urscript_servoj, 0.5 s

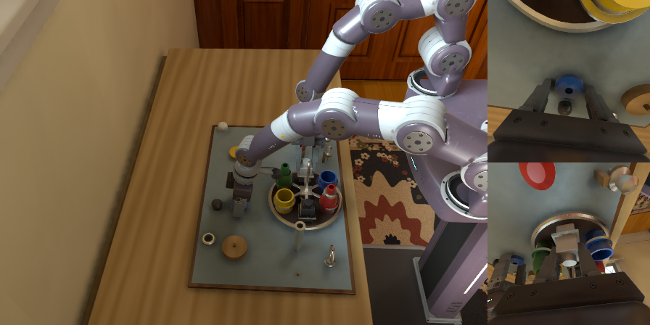R joints -5 13 75 69 55 32 -134, 394 -61 888, 0 44 -90, -100 1 0, 35. L joints -17 70 14 56 -6 31 22, 590 34 830, 17 0 -98, 0 100 0, 67. Torso joints 776. Base. Camera 506 795 1873, 5 -66 -75, -100 -5 -3
servoj([-0.0938, 0.2228, 1.3079, 1.2115, 0.9542, 0.5592, -2.3306]) # right
rq_move(159) # right
servoj([-0.3047, 1.2255, 0.2363, 0.9779, -0.0991, 0.5337, 0.3820]) # left
rq_move(74) # left
set_torso([0.776])
set_base([0.000, 0.000, 0.0000])

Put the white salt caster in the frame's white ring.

servoj([-0.0931, 0.2278, 1.3112, 1.2046, 0.9579, 0.5572, -2.3352]) # right
rq_move(129) # right
servoj([-0.3047, 1.2341, 0.2355, 0.9723, -0.0962, 0.5321, 0.3712]) # left
rq_move(156) # left
set_base([0.000, 0.000, -0.0003])
